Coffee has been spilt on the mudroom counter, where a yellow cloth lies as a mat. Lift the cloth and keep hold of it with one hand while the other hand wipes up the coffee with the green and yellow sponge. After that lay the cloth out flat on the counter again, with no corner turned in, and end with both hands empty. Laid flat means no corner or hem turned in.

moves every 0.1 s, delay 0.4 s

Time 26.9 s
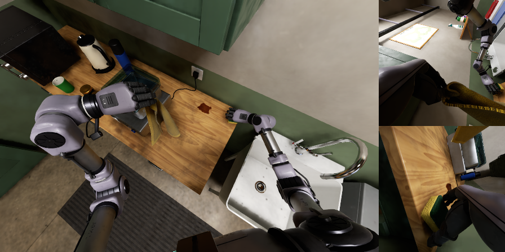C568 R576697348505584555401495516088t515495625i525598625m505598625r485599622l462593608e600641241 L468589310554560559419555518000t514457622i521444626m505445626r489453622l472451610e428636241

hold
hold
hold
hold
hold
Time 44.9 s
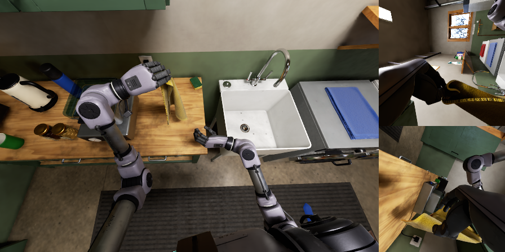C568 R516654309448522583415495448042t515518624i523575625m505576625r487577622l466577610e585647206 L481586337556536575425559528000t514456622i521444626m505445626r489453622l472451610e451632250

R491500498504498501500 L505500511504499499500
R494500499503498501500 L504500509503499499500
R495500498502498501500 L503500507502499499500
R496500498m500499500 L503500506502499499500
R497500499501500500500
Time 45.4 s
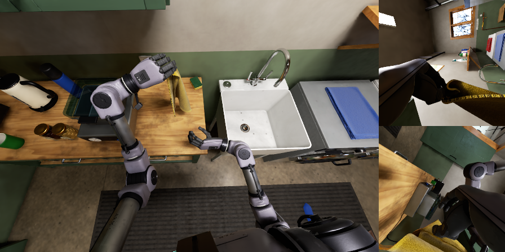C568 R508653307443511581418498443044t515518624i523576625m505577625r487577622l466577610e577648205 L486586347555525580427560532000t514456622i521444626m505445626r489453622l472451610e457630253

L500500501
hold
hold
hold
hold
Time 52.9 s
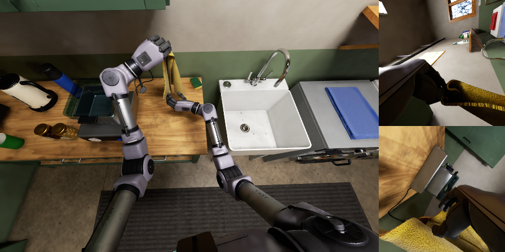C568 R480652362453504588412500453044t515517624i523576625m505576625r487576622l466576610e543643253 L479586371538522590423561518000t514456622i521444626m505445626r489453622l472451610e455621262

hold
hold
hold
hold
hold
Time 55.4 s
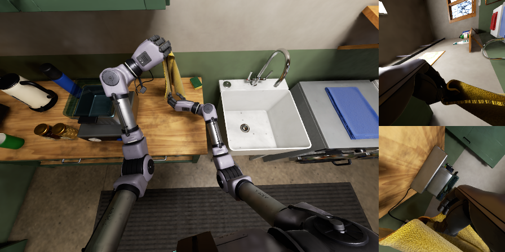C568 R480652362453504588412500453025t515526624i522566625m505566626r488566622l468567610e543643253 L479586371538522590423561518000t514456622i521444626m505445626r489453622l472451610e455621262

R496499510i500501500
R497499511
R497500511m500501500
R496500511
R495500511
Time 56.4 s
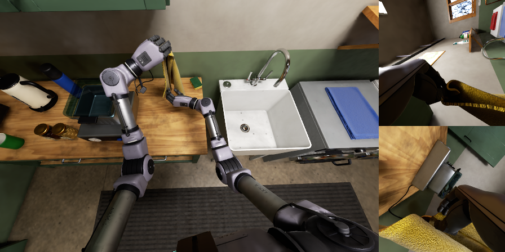C568 R477652370453503588412500453020t515529624i522564625m505565625r488564622l468566610e542639261 L479586371538522590423561518000t514456622i521444626m505445626r489453622l472451610e455621262

R497500506
hold
L500500500
hold
hold
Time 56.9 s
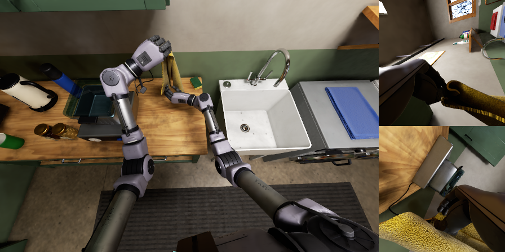C568 R475652375453503588412500453020t515529624i522564625m505565625r488564622l468566610e541635267 L479586371538522590423561518000t514456622i521444626m505445626r489453622l472451610e455621262

hold
hold
hold
hold
hold
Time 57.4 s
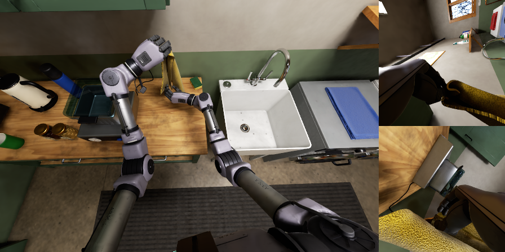C568 R475652374453504588412500453020t515529624i522564625m505565625r488564622l468566610e541635267 L479586371538522590423561518000t514456622i521444626m505445626r489453622l472451610e455621262

hold
hold
hold
hold
hold
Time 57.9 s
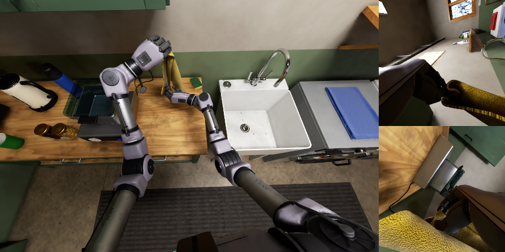C568 R475652374453504588412500453020t515529624i522564625m505565625r488564622l468566610e541635267 L479586371538522590423561518000t514456622i521444626m505445626r489453622l472451610e455621262

hold
hold
hold
hold
hold
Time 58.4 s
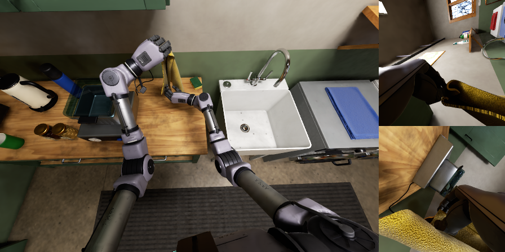C568 R475652374453504588412500453020t515529624i522564625m505565625r488564622l468566610e541635267 L479586371538522590423561518000t514456622i521444626m505445626r489453622l472451610e455621262

hold
hold
hold
hold
hold
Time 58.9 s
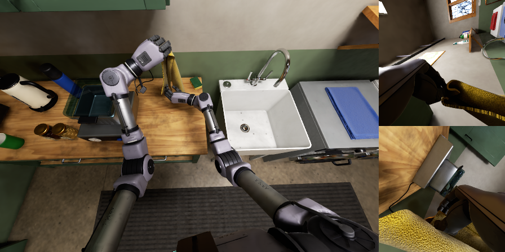C568 R475652374453504588412500453020t515529624i522564625m505565625r488564622l468566610e541635267 L479586371538522590423561518000t514456622i521444626m505445626r489453622l472451610e455621262

hold
hold
hold
hold
hold
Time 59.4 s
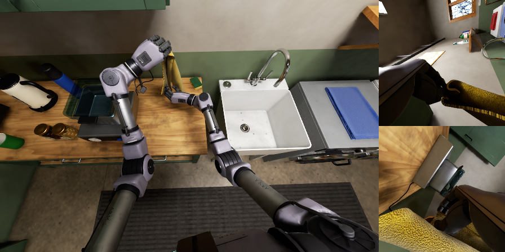C568 R475652374453504588412500453020t515529624i522564625m505565625r488564622l468566610e541635267 L479586371538522590423561518000t514456622i521444626m505445626r489453622l472451610e455621262

hold
hold
hold
hold
hold
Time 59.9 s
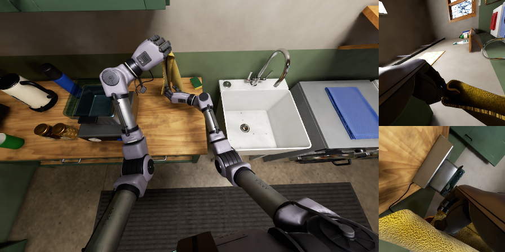C568 R475652374453504588412500453020t515529624i522564625m505565625r488564622l468566610e541635267 L479586371538522590423561518000t514456622i521444626m505445626r489453622l472451610e455621262

hold
R499500503t500502500i500499500m500498500r500498500l501497500
R499500505t500505500i500495500m500495500r500495500l501494500
R499500505t500505500m500495500r500495500l501494500
R499500504t500505500i500495500m500495500r500494500l501494500
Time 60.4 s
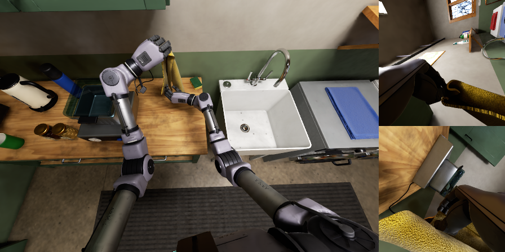C568 R475652374453504588412500453020t515529624i522564625m505565625r488564622l468566610e541635267 L479586371538522590423561518000t514456622i521444626m505445626r489453622l472451610e455621262

R499500502t500505500i500495500m500495500r500494500l501494500
Rt500505500i500495500m500495500r500494500l501494500
Rt500505500i500495500m500495500r501494500l501493499
Rt500505500i499495500m500494500r501494500l501493499
Rt500505500i499494500m500494500r501494500
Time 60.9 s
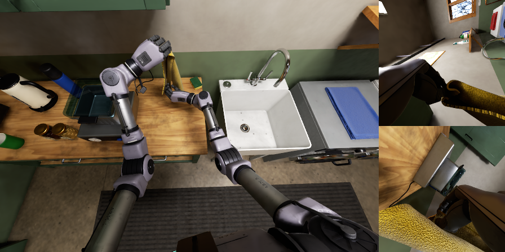C568 R474652377453503588412500453007t515536625i521558625m505558626r488557622l470557610e541634269 L479586371538522590423561518000t514456622i521444626m505445626r489453622l472451610e455621262

Rt500508499i499493498m500494499
Rt501512496i499492497m500496498
Rt504533485i498481492m500490494
Rt508548471i498472486m500485491
Rt510551466i497469484m500483491
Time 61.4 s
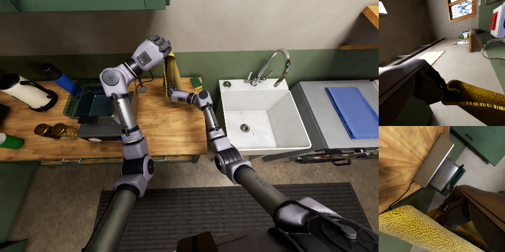C568 R474652377453504588412500453000t515538626i521554627m505552627r489548622l472549609e541634269 L479586371538522590423561518000t514456622i521444626m505445626r489453622l472451610e455621262

Rt510550466m500483490
hold
hold
hold
hold
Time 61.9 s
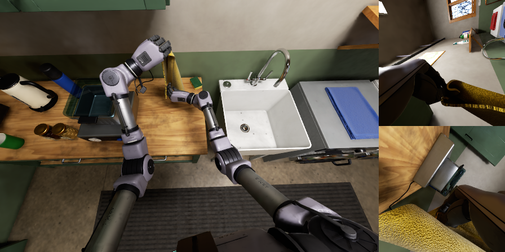C568 R474652377453504588412500453000t513541625i521551626m505552626r489547622l472548609e540634269 L479586371538522590423561518000t514456622i521444626m505445626r489453622l472451610e455621262

hold
hold
hold
hold
hold
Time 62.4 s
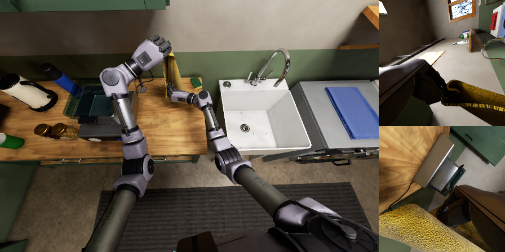C568 R474652377453504588412500453000t513541625i521551626m505552626r489547622l472548609e540634269 L479586371538522590423561518000t514456622i521444626m505445626r489453622l472451610e455621262

hold
hold
hold
hold
hold
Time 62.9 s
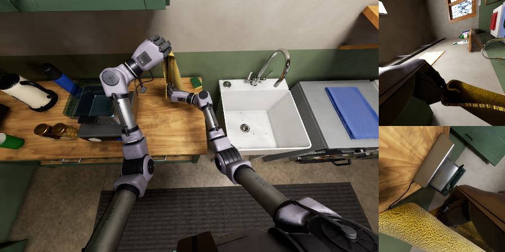C568 R474652377453504588412500453000t513541625i521551626m505552626r489547622l472548609e540634269 L479586371538522590423561518000t514456622i521444626m505445626r489453622l472451610e455621262

hold
R503499495499500500500 L496501501499500501500
R507498489497499499500 L492503503498500503500
R511498482495499498500 L488504504497500505500
R515495480494498498500 L486505505496499505500
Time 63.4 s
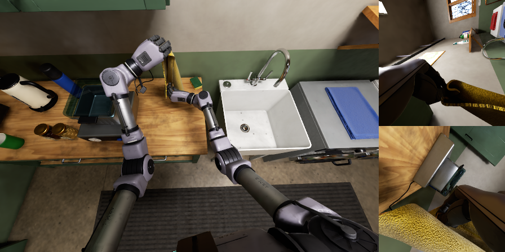C568 R474652377453504588412500453000t513541625i521551626m505552626r489547622l472548609e540634269 L479586371538522590423561518000t514456622i521444626m505445626r489453622l472451610e455621262

R520491481492497497500 L482506507495499506500
R524487486490497496500 L480508508494499507500
R525484494489497496500 L479508508493499508500
R525482500488496496500 L478511507493499508500
R524480504489496496500 L479512508493499508500
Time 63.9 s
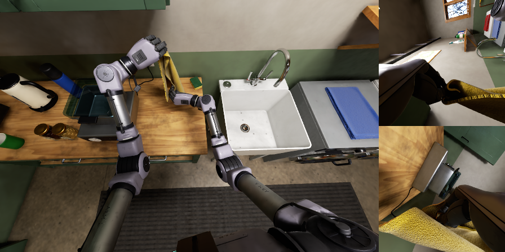C568 R481650368450514586413498450000t513541625i521551626m505552626r489547622l472548609e543640261 L472589373536531588418555514000t514456622i521444626m505445626r489453622l472451610e450618264

R522480507489496496500 L479512508493499509500
R520479509488496496500 L479513507493499509500
R517478511488496497500 L479514506493499508500
R513478511489496497500 L481515506493499508500
R511477512489496496500 L481517506493499509500
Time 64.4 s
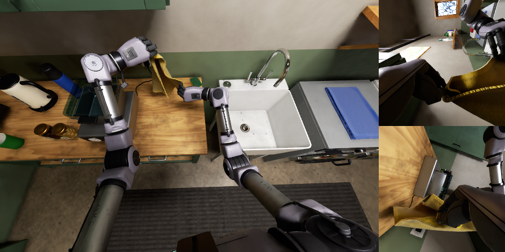C568 R493642366447533578416494446000t513541625i521551626m505552626r489547622l472548609e550639264 L462595377530545584411545507000t514456622i521444626m505445626r489453622l472451610e444612267

R509475514488496495500 L481517506493499509500
R507475515488496495500 L481517506493500508500
R506475515489497496500 L483517505494500508500
R505476514489497496500 L484517504494499508500
R505479512490497497500 L487516504494499507500
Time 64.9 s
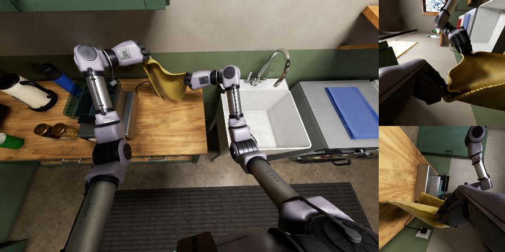C568 R501630372445555563420487441000t513542625i521551626m505552626r489547622l472548609e556626282 L450605380519561577404529501000t514456622i521444626m505445626r489453622l472451610e438603272

R504481511492497497500 L488512504495499505500
R504486509494498497500r500499499 L491509503497499504500
R503491506495499498500 L493507501498500503500
R502496503 L496504500499500502500
Rr501489495
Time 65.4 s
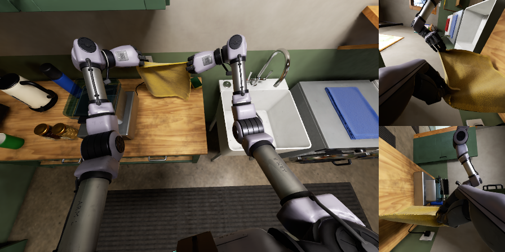C568 R504618379445569548423481440000t513542625i521551626m505552626r489549623l472548609e555608296 L441614383510570571402517498000t514456622i521444626m505445626r489453622l472451610e436594275

hold
hold
R501499500
hold
hold
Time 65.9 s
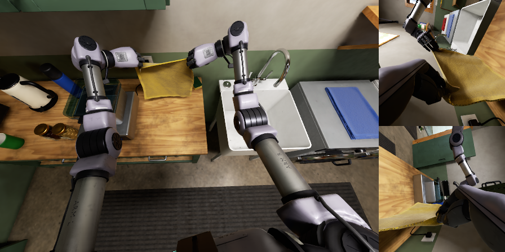C568 R505616380446572544423479439000t512542625i521551626m505552626r489549623l472548609e554602299 L440616383508572569401514497000t514456622i521443626m505445626r489453622l472451610e436592276

hold
hold
hold
hold
hold
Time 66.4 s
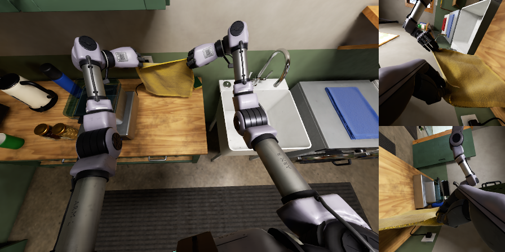C568 R504616380446572544423480439000t512542625i521551626m505552626r489548623l472548609e554602299 L440616383508572569401514497000t514456622i521443626m505445626r489453622l472451610e436592276

hold
hold
hold
hold
hold
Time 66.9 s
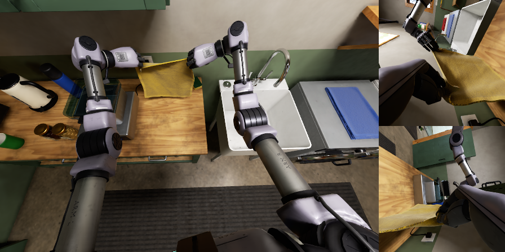C568 R504616380446572544423480439000t512542625i521551626m505552626r489548623l472548609e554602299 L440616383508572569401514497000t514456622i521443626m505445626r489453622l472451610e436592276

hold
hold
hold
hold
hold
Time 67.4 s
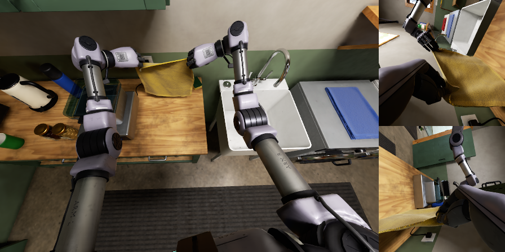C568 R504616380446572544423480439000t512542625i521551626m505552626r489548623l472548609e554602299 L440616383508572569401514497000t514456622i521443626m505445626r489453622l472451610e436592276

hold
hold
hold
hold
hold
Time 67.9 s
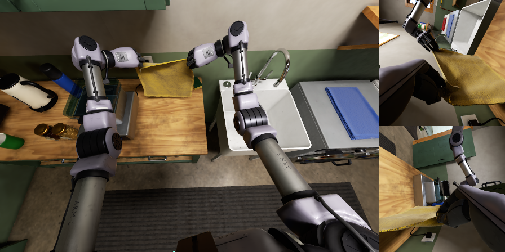C568 R504616380446572544423480439000t512542625i521551626m505552626r489548623l472548609e554602299 L440616383508572569401514497000t514456622i521443626m505445626r489453622l472451610e436592276

hold
hold
hold
hold
hold
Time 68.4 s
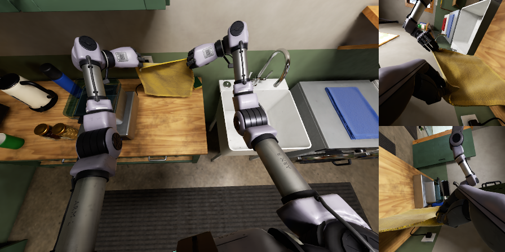C568 R504616380446572544423480439000t512542625i521551626m505552626r489548623l472548609e554602299 L440616383508572569401514497000t514456622i521443627m505445626r489453622l472451610e436592276

hold
hold
hold
hold
R501510497500501499500 L499510497498497502500
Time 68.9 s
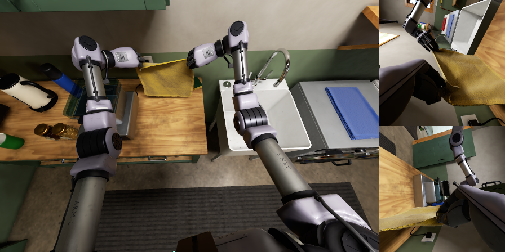C568 R504616380446572544423480439000t512542625i521551626m505552626r489548623l472548609e554602299 L440616383508572569401514497000t514456622i521443627m505445626r489453622l472451610e436592276

R501520494500502498500 L499521494496495503500
R501530490500503497500 L500531491494493504500
R501535489500504497500 L501534489494492505500
R502535485500503497500 L501533485495492505500
R502533480500503497500 L500532480495493504500
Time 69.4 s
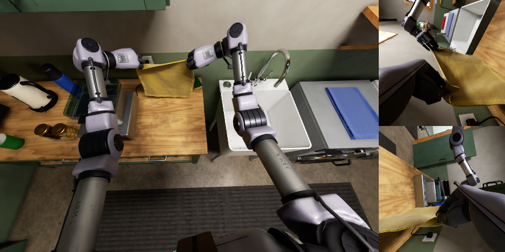C567 R504620379448573544422481440000t512542625i521551626m505552626r489548623l472548609e554605297 L440620382505574567401512493000t514456622i521443627m505445626r489453622l472452610e437596275

R501529475500503497500 L500530476496494503500
R501528472500502497500 L500528473497495503500
R502527471500502497500 L500528471497495503500
R502527471499502498500 L500527471497495502500
R502527471499502498500 L500526470497497502500
